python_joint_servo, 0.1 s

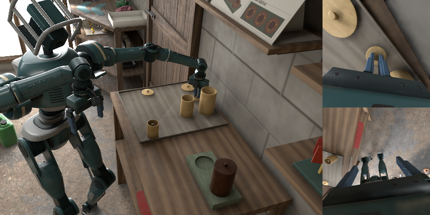R joints 125 35 -95 101 -59 99 -113, 397 -126 357, 0 0 -100, 0 -100 0, 110. L joints 71 72 -92 35 103 -74 54, 367 719 31, -1 1 -100, 100 5 -1, 12. Torso joints 419. Base. Camera 1084 -646 1024, -47 66 -58, 79 61 4
right.servo_j([2.189, 0.612, -1.661, 1.763, -1.022, 1.735, -1.968])
right.gripper.move(0.110)
left.servo_j([1.247, 1.262, -1.614, 0.606, 1.798, -1.292, 0.938])
left.gripper.move(0.012)
torso.move(0.419)
base.move(0.000, 0.000, 0.000)

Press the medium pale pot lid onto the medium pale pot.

right.servo_j([2.189, 0.614, -1.661, 1.764, -1.022, 1.735, -1.968])
left.servo_j([1.272, 1.292, -1.614, 0.662, 1.774, -1.305, 0.968])
left.gripper.move(0.000)
